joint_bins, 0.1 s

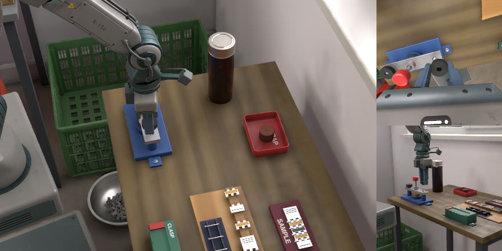R joints 24 11 13 130 -5 39 -165, 411 -75 118, 0 0 -100, -38 -92 0, 34. Torso joints 431. Base. Camera 102 -978 1180, 27 60 -75, 90 -43 -2

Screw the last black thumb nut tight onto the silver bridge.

130 131 131 129 126 124 122 56 128 128 128 128
